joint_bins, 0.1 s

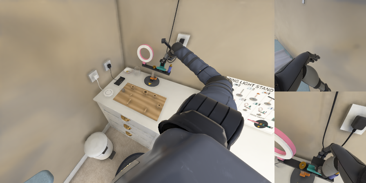R joints -7 71 20 84 43 -64 75, 489 -700 277, 42 9 -90, 25 -97 2, 20, tips 16 29 124, 24 63 126, 6 64 125, -10 43 56, -22 42 50. L joints 72 117 -68 135 46 -53 133, 425 503 429, 76 -21 -61, -26 -96 0, 96, tips 15 12 123, 21 -106 124, 4 -106 125, -13 -107 122, -28 -104 102. Torso joints 795. Base. Head -42 49. Camera 104 -48 704, 49 -44 -76, -67 -74 0

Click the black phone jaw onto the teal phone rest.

127 129 131 129 129 127 127 14 128 128 128 128 128 128 128 128 128 128 128 128 128 128 128 128 128 128 128 128 128 128 255 128 128 128 128 128 128 128 128 128 128 128 128 128 128 128 128 128 128 128 128 128
